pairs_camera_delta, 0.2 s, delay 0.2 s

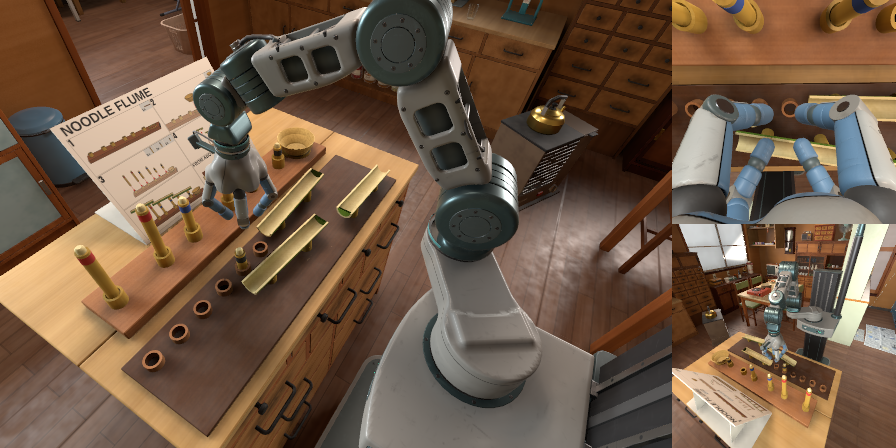R -194 -27 744, -9 65 76, 97 -13 22, 39, tips 0 -29 157, 30 0 157, 0 29 157, -29 0 157. Base. Camera 694, 6 -67 -74

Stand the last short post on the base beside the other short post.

position x=-8 y=+54 z=-17 rotation rx=-0.5 ry=+0.2 rz=-0.7 grip=+1 thumb thumb_x=+0 thumb_y=+0 thumb_z=+0 middle middle_x=+0 middle_y=+0 middle_z=+0 ring ring_x=+0 ring_y=+0 ring_z=+0 | base forward=+0 left=+0 turn_left=+0.0
